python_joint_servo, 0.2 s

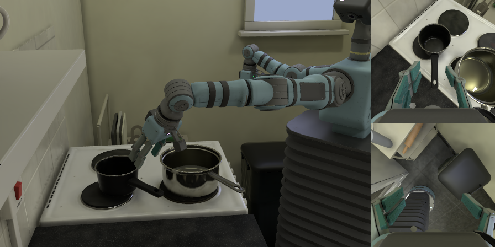R joints 69 0 45 0 -114 0, 552 -212 958, 0 0 -100, 0 -100 0, 120. L joints -14 103 35 137 -75 -60, 333 694 1078, 54 -4 -84, -8 -100 0, 58. Torso joints 327. Camera -352 1361 1546, 59 -72 -37, -77 -63 0
right.servo_j([1.202, 0.000, 0.792, 0.000, -1.996, 0.001])
right.gripper.move(0.120)
left.servo_j([-0.250, 1.803, 0.617, 2.398, -1.301, -1.053])
left.gripper.move(0.058)
torso.move(0.327)

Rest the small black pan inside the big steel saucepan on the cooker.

right.servo_j([1.209, -0.001, 0.792, 0.000, -2.002, 0.001])
left.servo_j([-0.251, 1.809, 0.611, 2.403, -1.308, -1.054])
torso.move(0.301)
